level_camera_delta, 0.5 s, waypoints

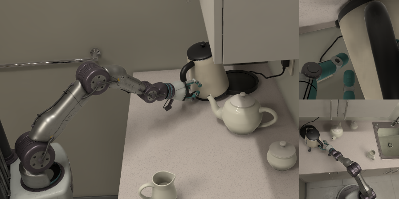R 103 825 1319, 79 35 50, -16 -68 72, 41, tips 0 -8 123, 44 25 120, -19 11 123. Camera 913, -5 54 84, 100 9 0

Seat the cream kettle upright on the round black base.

R506499488500502500493t500501500i492495506m500500500
